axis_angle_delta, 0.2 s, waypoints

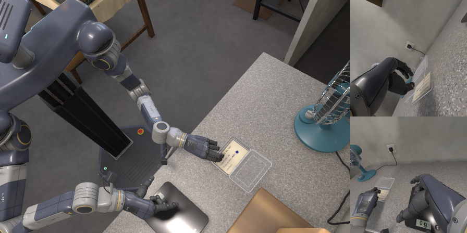R 548 -7 184, 6 74 -67, 100 -7 1, 72, tips 15 -12 123, 15 105 123, 6 43 74, -10 41 66, -21 39 60. L 589 228 63, 59 49 -64, -76 6 -65, 16, tips 15 -31 124, 24 -62 125, 6 -62 125, -10 -40 66, -22 -39 60. Camera 732 8 982, -37 24 -90, 74 66 -13

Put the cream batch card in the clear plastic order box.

right rotation: -0.97 -0.15 -0.17 0.1; gripper: 7.2; thumb: 0.0 0.0 0.0; index: 0.0 0.0 0.0; middle: 0.0 0.1 -0.1; ring: 0.0 0.0 0.0; little: 0.0 0.0 0.0
left position: -1.5 0.3 2.0; gripper: 1.6; thumb: 0.0 0.0 0.0; index: 0.0 0.0 0.0; middle: 0.0 0.0 0.0; little: 0.0 0.0 0.0
